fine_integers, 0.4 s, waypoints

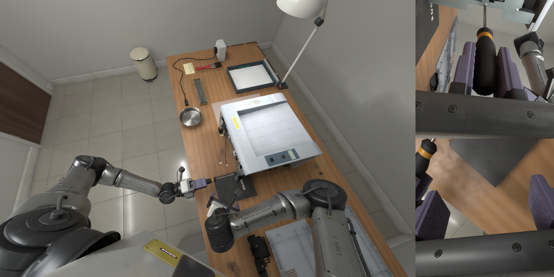R 233 -42 195, 47 -1 -88, -2 -100 0, 94. L 275 72 130, 63 -78 0, 5 3 100, 24. Base. Head 24 66. Camera 214 24 826, 37 17 -91, 41 -91 0
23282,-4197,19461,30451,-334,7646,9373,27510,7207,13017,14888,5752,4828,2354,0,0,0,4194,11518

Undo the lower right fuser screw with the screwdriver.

23314,-4174,19472,30451,-334,7653,9373,27632,7364,12882,17027,-1569,11896,28,11,-17,-3,4176,11514
